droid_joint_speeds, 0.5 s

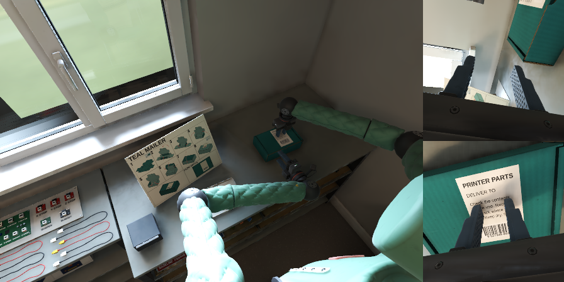R joints 57 42 -73 84 66 -82 31, 841 -288 89, 0 0 -100, 17 -99 0, 30. L joints 52 6 -101 97 -29 -106 11, 669 -195 146, 98 16 -14, -14 -3 -99, 50. Torso joints 842. Base. Camera 112 257 1180, 58 -13 -80, -26 -96 -4

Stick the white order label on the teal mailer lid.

[-0.04, 0.06, -0.04, 0.09, -0.02, 0.05, 0.05, 0.73, 0.00, 0.00, 0.00, 0.00, 0.00, 0.00, 0.00, 0.54, 0.000, 0.000, 0.000, 0.000]
